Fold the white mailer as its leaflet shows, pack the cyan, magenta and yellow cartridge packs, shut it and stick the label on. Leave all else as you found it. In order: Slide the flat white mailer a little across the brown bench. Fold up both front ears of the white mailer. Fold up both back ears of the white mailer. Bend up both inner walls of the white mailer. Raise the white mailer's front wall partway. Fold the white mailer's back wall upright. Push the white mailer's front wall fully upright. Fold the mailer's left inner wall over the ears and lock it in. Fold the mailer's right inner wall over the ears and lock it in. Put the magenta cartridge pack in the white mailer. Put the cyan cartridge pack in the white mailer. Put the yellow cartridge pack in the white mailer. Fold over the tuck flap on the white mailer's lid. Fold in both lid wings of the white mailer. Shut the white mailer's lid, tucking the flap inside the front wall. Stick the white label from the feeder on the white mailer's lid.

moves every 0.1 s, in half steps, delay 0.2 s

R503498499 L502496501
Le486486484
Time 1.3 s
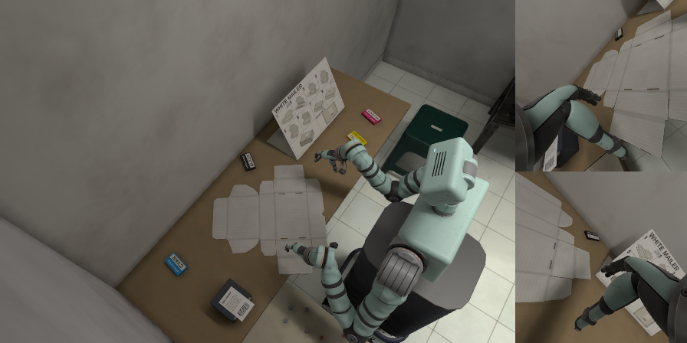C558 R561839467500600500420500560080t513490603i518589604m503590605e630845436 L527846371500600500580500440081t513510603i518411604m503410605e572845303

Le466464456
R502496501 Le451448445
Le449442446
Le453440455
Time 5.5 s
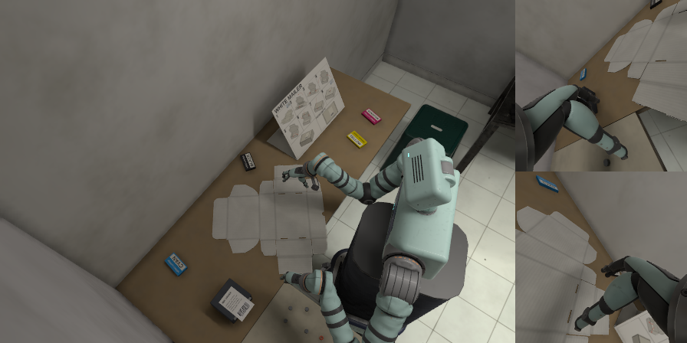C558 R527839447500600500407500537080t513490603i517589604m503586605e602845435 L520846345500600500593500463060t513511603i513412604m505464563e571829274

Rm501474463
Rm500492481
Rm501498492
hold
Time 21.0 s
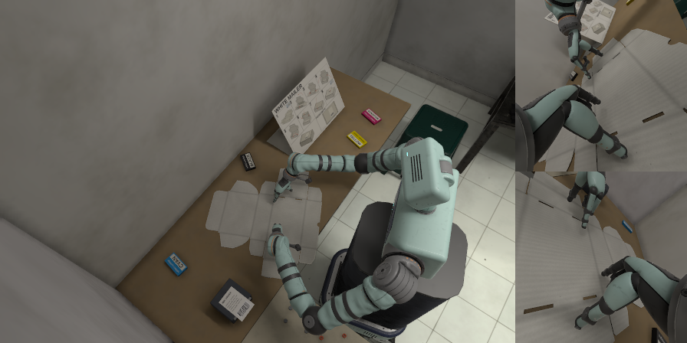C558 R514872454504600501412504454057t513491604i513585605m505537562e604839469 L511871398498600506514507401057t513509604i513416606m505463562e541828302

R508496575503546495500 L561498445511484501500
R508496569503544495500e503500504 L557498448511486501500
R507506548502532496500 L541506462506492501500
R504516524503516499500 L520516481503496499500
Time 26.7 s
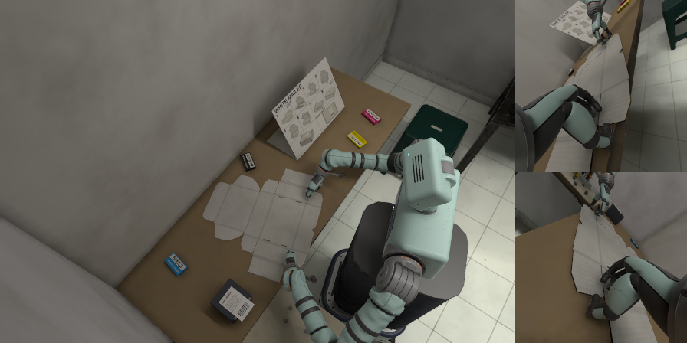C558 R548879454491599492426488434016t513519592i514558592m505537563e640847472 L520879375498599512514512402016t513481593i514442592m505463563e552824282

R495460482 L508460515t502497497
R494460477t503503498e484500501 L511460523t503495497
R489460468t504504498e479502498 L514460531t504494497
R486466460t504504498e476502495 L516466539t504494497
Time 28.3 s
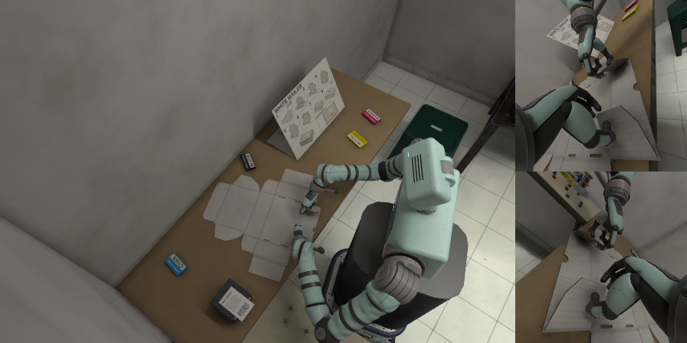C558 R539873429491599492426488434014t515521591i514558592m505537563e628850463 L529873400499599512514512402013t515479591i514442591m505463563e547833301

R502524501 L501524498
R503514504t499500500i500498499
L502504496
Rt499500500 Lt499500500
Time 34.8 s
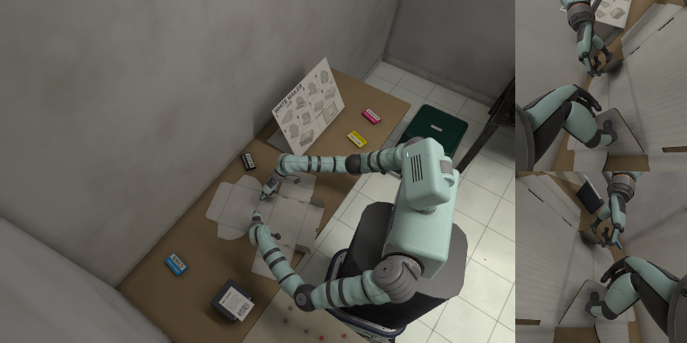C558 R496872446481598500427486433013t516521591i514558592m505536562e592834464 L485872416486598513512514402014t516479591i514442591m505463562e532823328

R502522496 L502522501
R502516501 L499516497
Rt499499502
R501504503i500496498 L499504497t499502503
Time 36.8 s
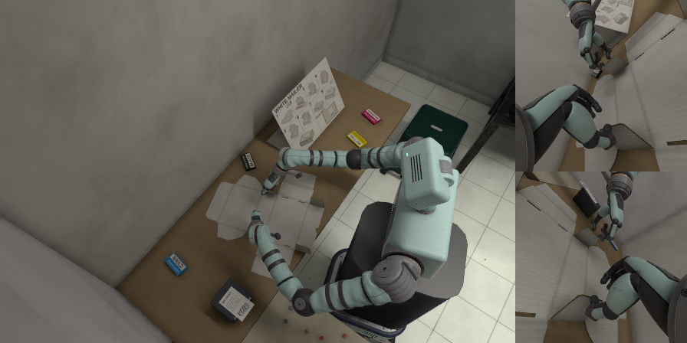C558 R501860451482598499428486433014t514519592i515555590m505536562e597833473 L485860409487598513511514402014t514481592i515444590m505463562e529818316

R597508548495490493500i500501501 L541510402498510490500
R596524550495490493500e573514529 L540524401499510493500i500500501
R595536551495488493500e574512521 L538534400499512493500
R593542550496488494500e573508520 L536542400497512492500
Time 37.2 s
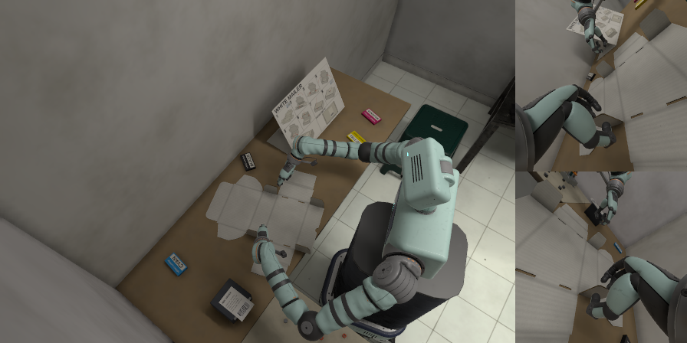C558 R521859461486599495432487428014t514521591i514558591m505536562e614836482 L494860389493599513505513401014t514479591i514442591m505463562e536817296

R591544551496490494500e570504517 L533544401499510493500
R584544550496492494500e563502513 L531546406499510493500
R559544547e538502505 L512546426
R529542541499498497500 L493542450
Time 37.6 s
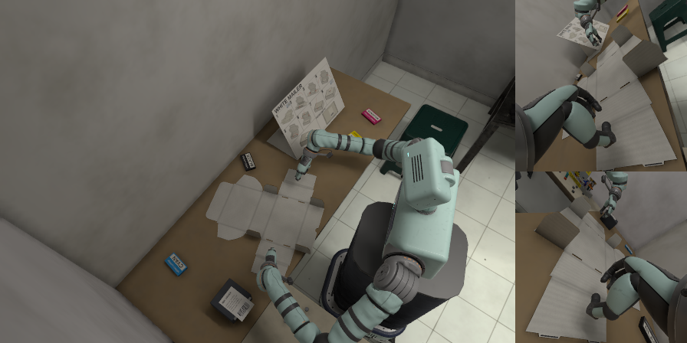C558 R541869473491599491437487423014t514521591i514558592m505536562e630838485 L502869367499599513498513401014t514479591i514442592m505463562e546817282

R510526525 L492526476
hold
L501498498
hold
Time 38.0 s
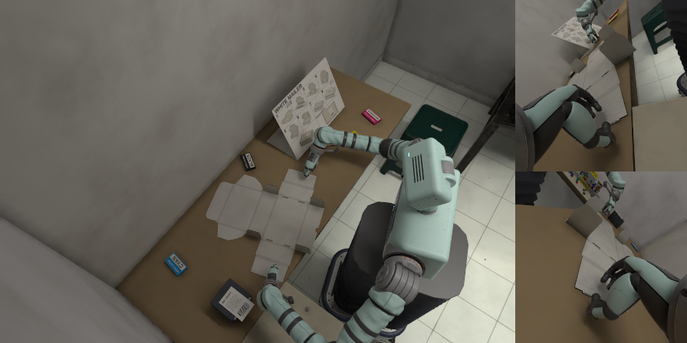C558 R547876480493599490438488422014t514521591i514558592m505536562e632838485 L502877358500599512496512401014t514479591i514442592m505463562e549819281

R503498499
hold
hold
L500496500
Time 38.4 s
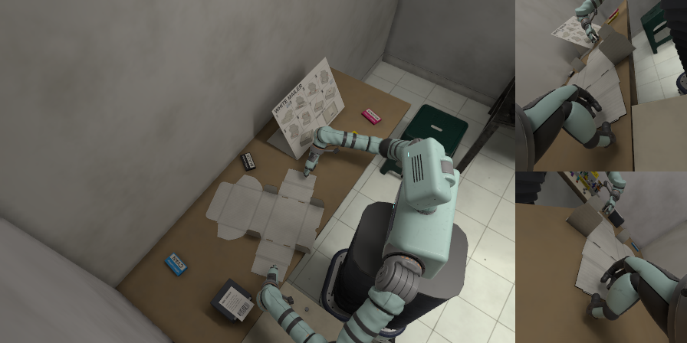C558 R547876480493599490438488422014t514521591i514558592m505536562e632838485 L502876358500599512496512401014t514479591i514442592m505463562e549819280

hold
L503496499
hold
hold
R501508503 L502508501
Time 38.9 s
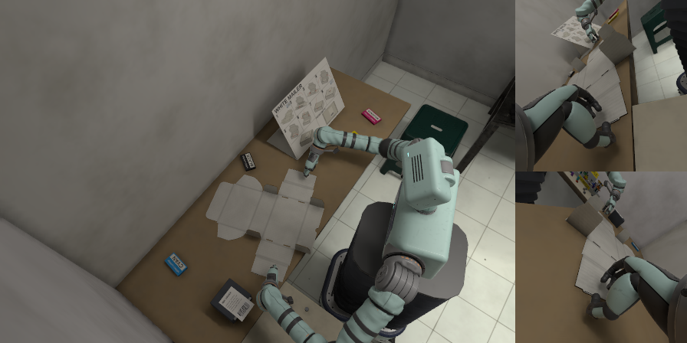C558 R547877480493599490438488422014t514521591i514558592m505536562e632838485 L502876358500599512496512401014t514479591i514442592m505463562e549819280

R502518505 L501518503
R500518504 L501518503
R498512499 L504512506
R499504493 L506506510
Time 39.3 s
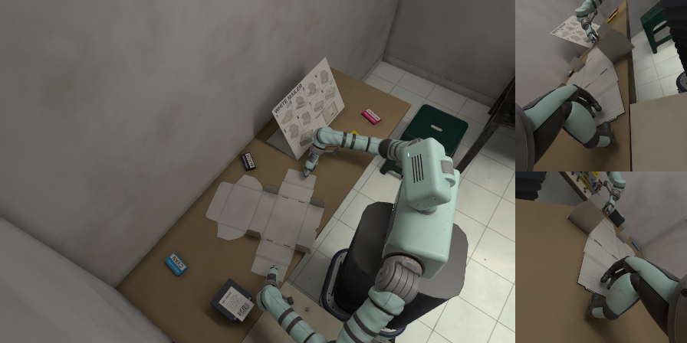C558 R547879481493599490438488422014t514521591i514558592m505536562e631839484 L502879358500599512496512401014t514479591i514442592m505463562e549820282

R499500488 L505498512
R497494487496500504500 L506492510504500500500
R498486490491500509500 L505486509513500500500
R499474493482500514500 L504474506523500498500
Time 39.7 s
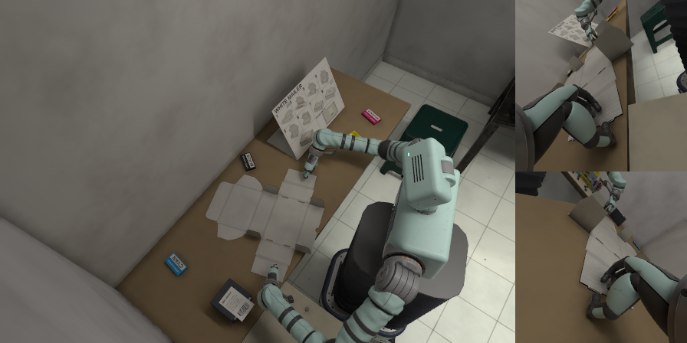C558 R546880479492599490438487422014t514521591i514558592m505536562e631839483 L502880360500599513496513401014t514479590i514443592m505463562e549822283

R501464494475500519500 L504464504530500497500t501498499
R500462491474500521500t502503498 L507460508532500498500
R498462486478500518500t502504497 L509462513530498499500t502496498
R495464479485500513500 L511466519521498499500
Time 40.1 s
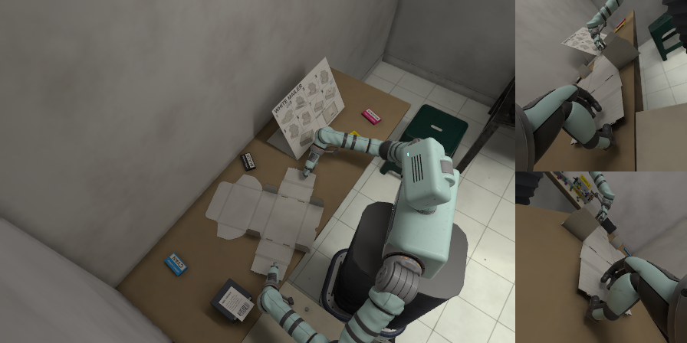C558 R545875478482595476441470425016t513518592i514558592m505536562e633840483 L502874361501595530496530405016t513482592i514443592m505463562e553824281

R491468473492500507500t503505497 L512470526512500499500t503495498
R489474468 L514474531t504495498
R488480465t503504499 L515478537
R486488464500500500500 L516488539498500499500t504496500
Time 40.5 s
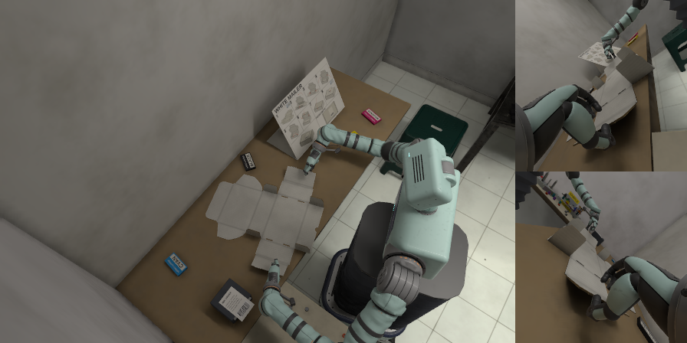C558 R544867474474591468443459428014t513521588i514558592m505536562e634840482 L504867365501591542497542409014t512480589i514443592m505463562e554824281

R487496463504500497500e489510486 L516496539493500501500
R486504460511500492500t502500503e484508488 L518504540486500502500t503500503
R486510460515500487500t502497505 L517510537482500500500t502503505
R491510473511500492500t502494507 L511510523487500500500t502507506
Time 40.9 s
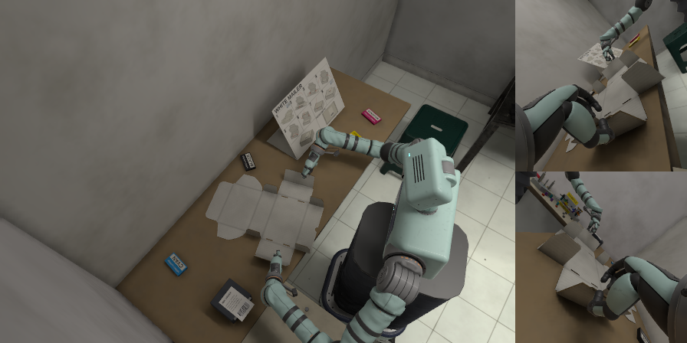C558 R541864467476592470443462427008t515527584i514558592m505536562e631841481 L507864373501593538497538407007t515472585i514443592m505463562e550823283

R498500490504500497500t501495506 Lt500505504
Rt500496504 L504496500t500504503
Rt499497502 Lt499503502
R503496499
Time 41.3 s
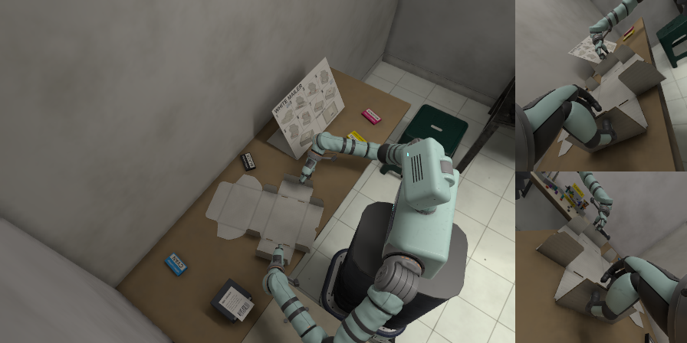C558 R539866463481595476441470425014t516521592i514558592m505536562e630841481 L508866377501595530497530405013t516479591i514443592m505463562e548822284

Rt499500499 Lt499500500
R500498500t499501499
Rt499502499 Lt499498499
Rt499503499 Lt499498499
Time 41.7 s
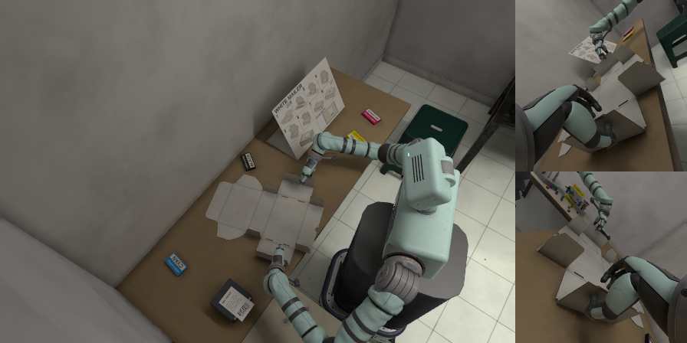C558 R540866463481595476441470425016t515518592i514558592m505536562e630841481 L508865377501595530496530405016t515482592i514443592m505463562e548822284

Rt499503499 Lt499497499
Rt500504498 Lt499497499
Rt500502499i500497500 Lt499498499i500503500
R500498500504500497500t500501499i500495500 L500498500496500500500t500499499i500505500
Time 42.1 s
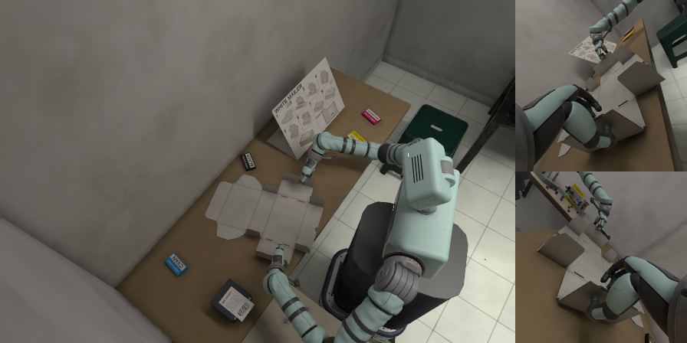C558 R540866463481595476441470425016t514519592i514558592m505537562e630841481 L508865377501595530496530405016t514481592i514443592m505463562e548822284

R501500503506500496500 L500498500493500501500i501505500
R501500503507500495500i501495500 L501500498491500500500i501505499
R502498501507500495500i501495500 L501500498491500500500i501505500
R502498501507500495500i501495500 L499498497490500502500i501505500
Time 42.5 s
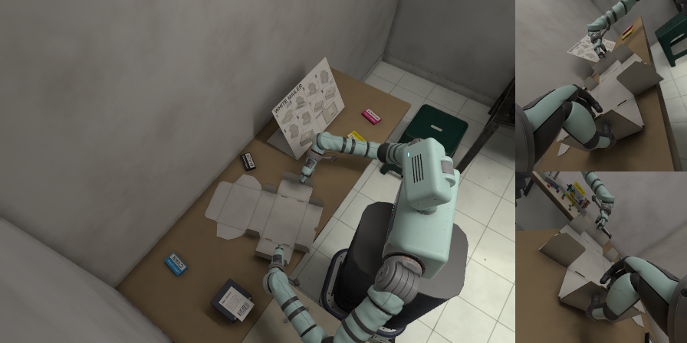C558 R540866463483596479440473424013t513520591i515554592m505537562e629840482 L508866376501596527496527404013t513480591i515447592m505463562e546820284

R501500503507500495500i500495500 L499498497490500502500i500505500
R501500503507500495500i500495500 L501498498491498500500i500505500
R501498503508500493500i500495500 L501498498491498500500i500505500
R501498503508500493500 L501498498491500500500t500499499i500501499
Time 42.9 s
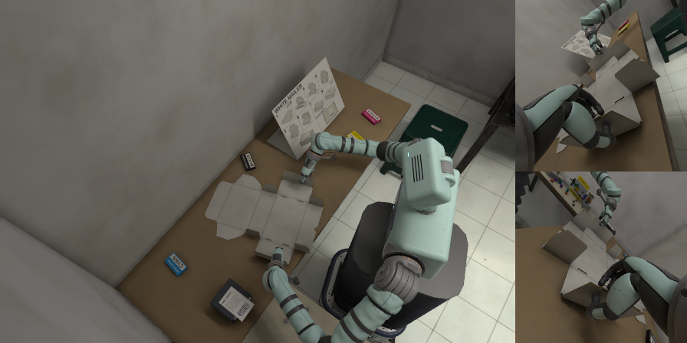C558 R540866464487598485439480423010t513520591i515548592m505536562e628839483 L508866376501598520497520402010t514480591i516453592m505463562e544818285

R500500500508500493500t501503499i501499498 L500500500488500501500t501496499i501502498m500500499
R496500489513500491500t501506498i501497497m500500498 L505500509482500500500t501493498i501503497m500500497
R495502479519500485500t501508497i501495496m500500497 L508502520475502501500t501492498i501505497
R493504474522500482500t501507498 L510504525470500501500m500500497
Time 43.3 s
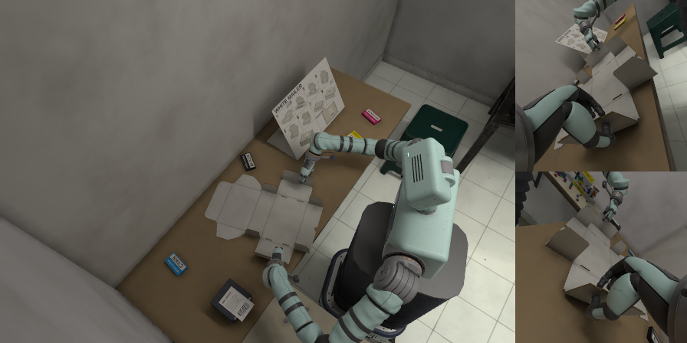C558 R539867464493599491438489422007t514521590i516544591m505536562e625837485 L507867375500599511497511401006t514478590i516456591m505463562e541816287

R489506472522500482500i500498499m500500497 L513504529470500501500t501494497m500500497
R491506473519500485500t502506496 L511506528475500501500
R494504477515502487500m500500497e468498489 L510504525481498502500t502494495m500500497
R496500485e480502490
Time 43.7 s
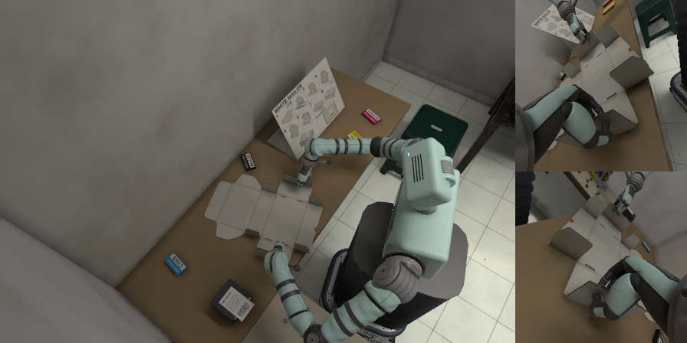C558 R538868460506599509439511422004t512523593i517540588m505539560e617834486 L509868380500599489496489401004t512477593i517460588m505461560e533813296

R498492490497500501500m500500497 L505492507m500500497
R500478491490500506500 L506478505510500498500
R502464492487502509500m500500498 L506464505517500497500m500500498
R500458491485502513500 L505458507521498499500
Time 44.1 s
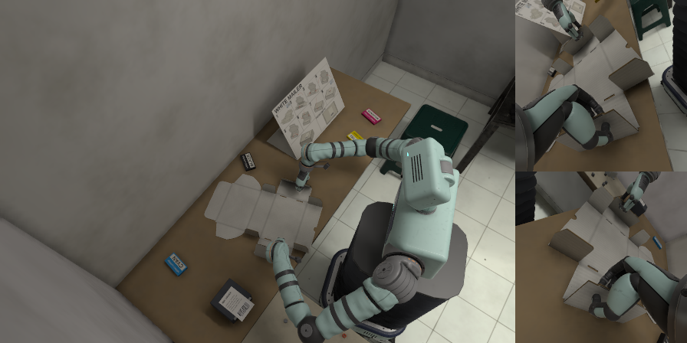C558 R537868458510599513440517422005t512522593i517540588m505541560e615834486 L510868382499599483496483402005t512477593i517460588m505459560e532813298

R497460487483502512500m500500497 L507460512521498499500m500500497
R495464482483502512500 L510464516521498499500m500501497
R494466477483502512500 L510466521519500498500t503492495i501504499
R491470473486500511500 L510470525517500497500t503492497i502510496m500501499
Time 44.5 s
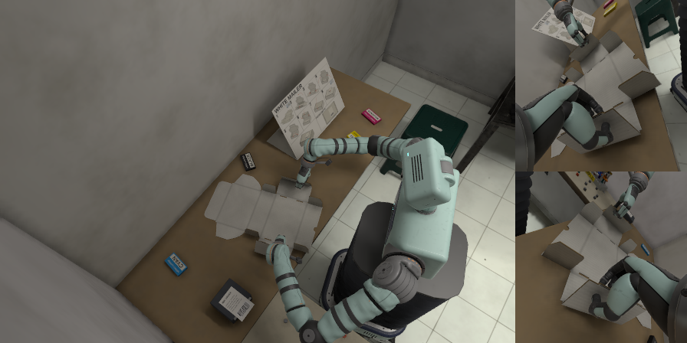C558 R537860456502600504439504421005t513524592i517540588m505542559e617833487 L510860384499600496496496400005t512475591i516458589m505458558e533812294

R490474471487500509500 L513476529516498499500i502511494m500501499
R490478466487502509500e495514479 L514480529514498498500t503494498m500501499
R490484466489502508500e494516477 L513484529512500499500i503511491m500501499
R493492479 L509490518509500500500
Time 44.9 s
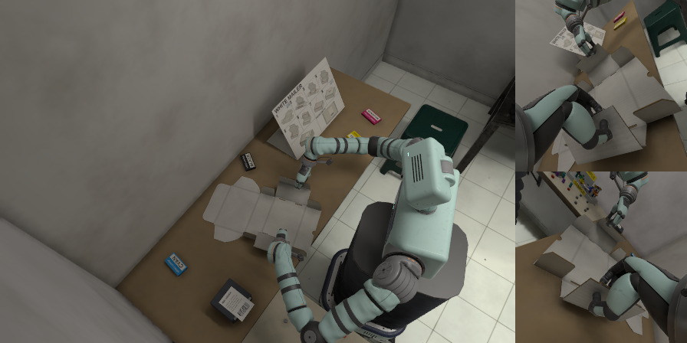C558 R534854451496600494439493421005t513524592i517540588m505543559e616835485 L512854390500600508497508400003t512474590i516456593m505459556e533813295

R498498490
Lt503495500i503512490m500501499
hold
R501500498t501504497m500499499 L501500498t502497500i502510492
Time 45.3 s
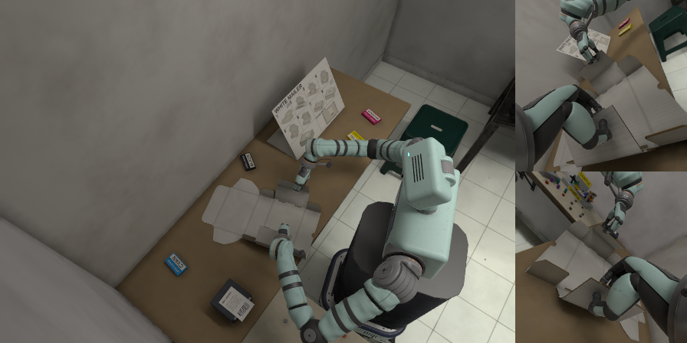C558 R533853447493599492439490421005t514524592i517540588m505543559e615835483 L514852393500599512496512401003t512473589i516456593m505461555e533814296

R505502509t501502498i499505502m500498500 L495502487t501499500i501504498
R510504521t501498499i498514503m500497500 L493504474t500501500i499500500m500499501
R512504526t500494499i497519503m500496502 L491506469t500502500i499499500
R513502529t500493500i498516502 L491504469t500503500i500498500
R513502529t500494500m500497501 L492504471t500503500i500498499
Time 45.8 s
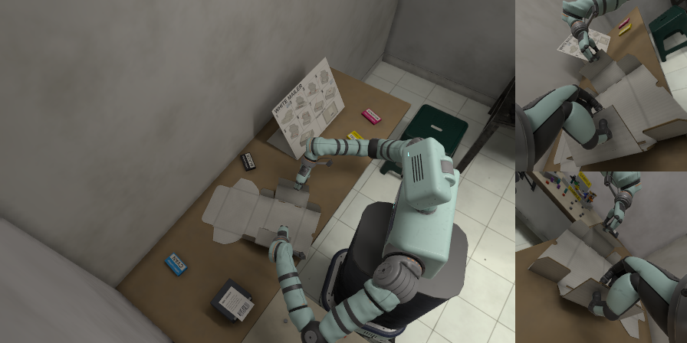C558 R534854450493599491439489422009t514523591i515548591m505541559e618835485 L512853390500599512497512401003t512473589i515455594m505461555e535813293

R514500527t500497500 L491500473t500506500i499493499m500501501
R510484521t500500499m500497502 L495486479t500512502i498486499m500500501
R506468514t500501500 L496470485t501513502i498487499m500501503
R506462510m500499501e495488511 L498462490t501509501i499491499
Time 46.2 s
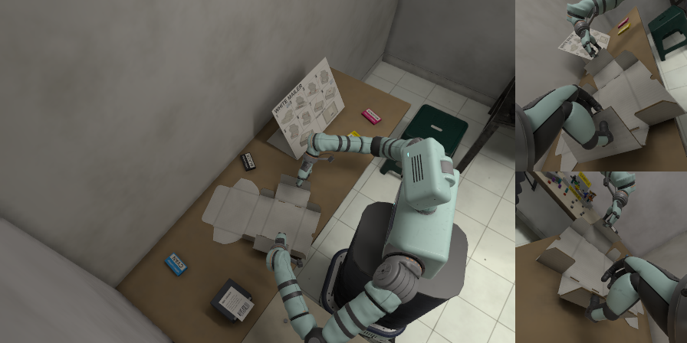C558 R537854456493599491439488422020t514517591i514561592m505538561e621834488 L510854384500599513497513401011t512479589i515450593m505461556e537811288

R505466507e496488509 L498464490t501502500i500497499m500503505
R503478504 L501478494
Lt501497500
Lt501497500
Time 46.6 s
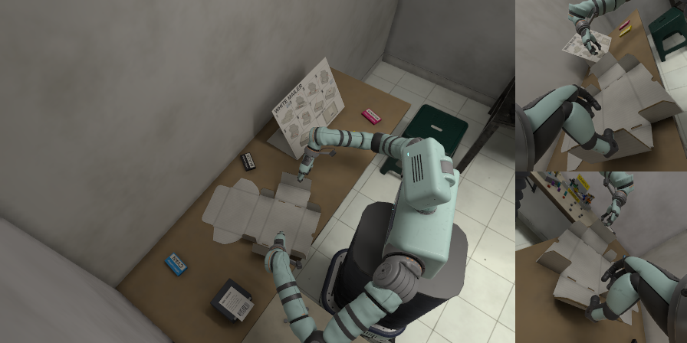C558 R537847458493599491439488422018t514518591i514561592m505537562e620831490 L509847381500599512497512401025t513489591i514439592m505463561e536807286

Lt501496500
Lt500496500
Lt500496500
R504496500
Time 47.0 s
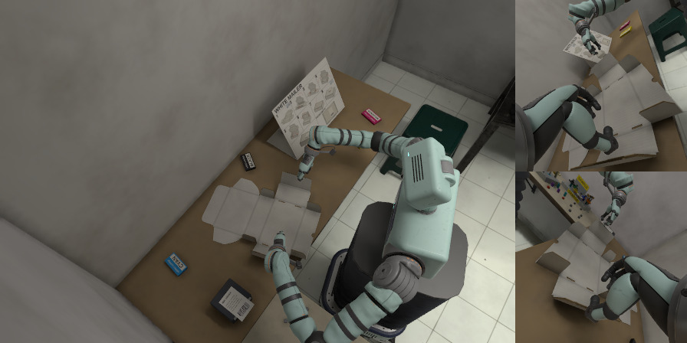C558 R537847459493599491439488422018t514518591i514561592m505537562e620831490 L509847381500599512497512401021t514485591i514439592m505464562e536807286

hold
R503496499
hold
hold
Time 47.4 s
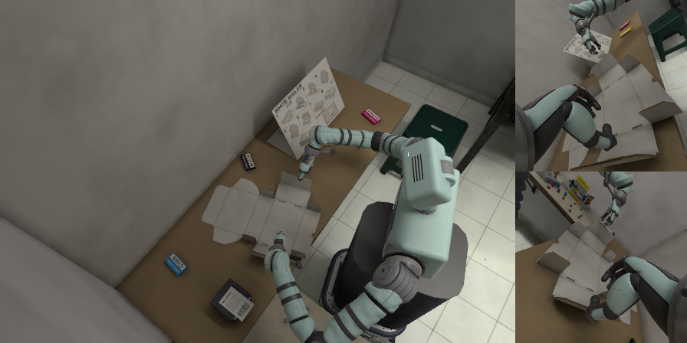C558 R537846458493599491439488422018t514518591i514561592m505537562e620831490 L509847381500599512497512401018t514482591i514439592m505464562e536807286

hold
Rt500499503i500503504m500500504
Rt500491510i500512511m499502517
Rt500481513i502522512m499519535
Rt501475509i503521508m499546538
Rt500480503i504515501m499546525
Rt499489499m499533508
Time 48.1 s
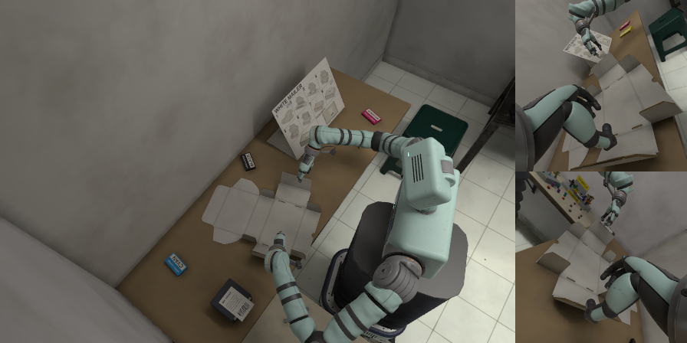C558 R537846459493599491439488422043t514505603i514579604m504544589e620831490 L510847381500599512497512401018t514482591i514439592m505464562e536807286

Rm500517500
hold
Ri500501500
R506500492502498505500t499510502i500490502m500496500 L500498509498500499500
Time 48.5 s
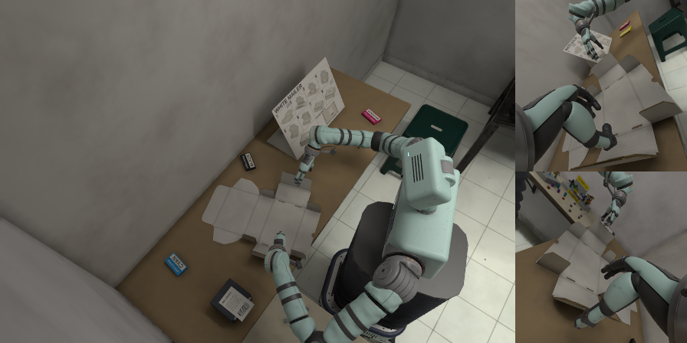C558 R537846458493599491439488422080t513490603i518588604m503587605e620831490 L509847381500599512497512401018t514482591i514439592m505464562e536807286

R515506474508498511500t499511502 L501500525497498501500
R520512463513498515500 L502502537496496500500
R522512460514496518500t500505500i500495500m500495500 L503504539496496500500
R522512460514496518500t500503500i500496500 L503504539496496500500e484516541
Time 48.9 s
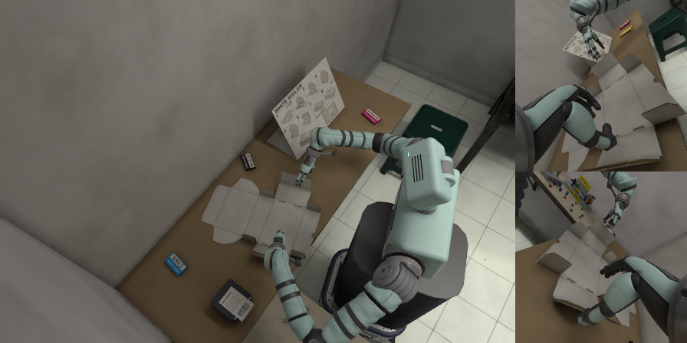C558 R539848455487599495440488421072t512498605i518580606m504585605e624834488 L509847385500599511498511401018t514482591i514439592m505464562e533808291

R522514460514496518500t500503500m500495500 L503502539496496500500
R521514461514496518500t500504500i500496500m500495500 L502502541
R521512461514496518500t500504500i500496500m500495500e529530459 L502504541497498501500
R524512461514496518500t500504500m500495500e531530455 L503504539495496502500
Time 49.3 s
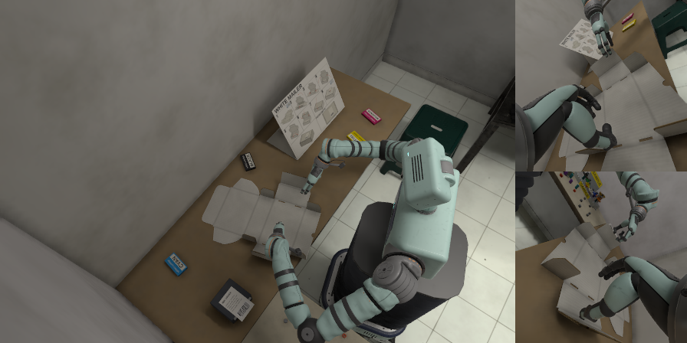C558 R543851447474596504444489418063t512503605i518576606m504580605e631841481 L509848394501600507500507400018t514482591i514439592m505464562e530810300

R524512461514496518500t500504500i500496500m500495500 L504504538495496502500
R521514461514496518500i500496500m500495500 L503502539497496501500
R521514461514496518500t500503500i500496500m500495500 L500502540497496501500
R518516469511496514500t500503500i500496500m500495500 L501502538496496500500
